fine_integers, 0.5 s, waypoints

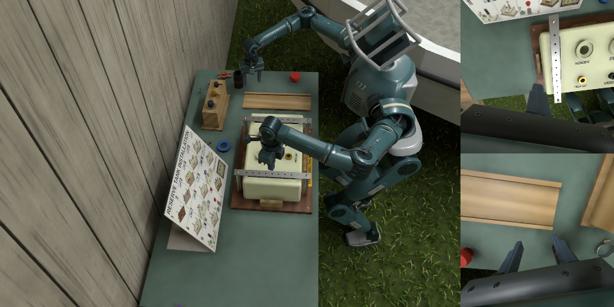R 508 -359 82, 0 -1 -100, 99 16 0, 58. L 491 331 291, -1 0 -100, -51 -86 0, 0. Base. Camera 593 1308 1593, 2 -63 -78, -100 5 -8
50826,-35949,8185,20270,23915,-52,5828,49065,33058,29119,30251,-8377,-71,0,0,0,0

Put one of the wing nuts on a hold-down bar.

49015,-42276,9384,22099,22231,-71,5828,49070,33100,29100,30251,-8375,-70,9,1,4,1
